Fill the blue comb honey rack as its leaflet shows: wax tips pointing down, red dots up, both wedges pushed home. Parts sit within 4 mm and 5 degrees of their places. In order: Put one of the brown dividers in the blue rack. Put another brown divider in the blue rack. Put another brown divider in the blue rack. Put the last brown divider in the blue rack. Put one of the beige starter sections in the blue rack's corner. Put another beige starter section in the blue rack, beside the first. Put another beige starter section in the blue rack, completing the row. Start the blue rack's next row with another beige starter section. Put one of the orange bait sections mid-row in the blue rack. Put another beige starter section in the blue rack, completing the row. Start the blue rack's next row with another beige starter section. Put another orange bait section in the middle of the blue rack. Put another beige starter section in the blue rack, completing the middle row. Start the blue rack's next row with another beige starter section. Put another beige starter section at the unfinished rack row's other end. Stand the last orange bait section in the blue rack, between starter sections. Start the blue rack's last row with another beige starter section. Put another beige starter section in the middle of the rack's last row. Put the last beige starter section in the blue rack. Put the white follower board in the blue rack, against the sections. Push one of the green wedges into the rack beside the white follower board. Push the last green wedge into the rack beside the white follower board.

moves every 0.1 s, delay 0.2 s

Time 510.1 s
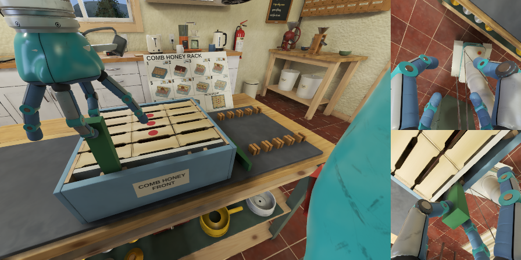C534 R459536295498600503531503405015t500486622i576500622m500515622r424500621e518480336 L410539234501600500488500599068t500541623i541500623m500459623r459500623e379472170 E454534

R501526497507500502500
R501525500502500501500
R500523502498500499500
R500520503495500498500t500524483i499500500m500468476
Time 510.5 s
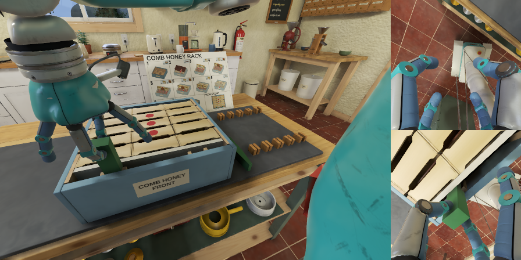C534 R459547295497599511531512406015t500486622i576500622m500514622r424500621e516485334 L410539234501600500488500599068t500541623i541500623m500459623r459500623e379472170 E454534

R500516502494500498500
R500512502494500498500
R500510501495500499500t500518489m500474484
Rt500506497m500490496
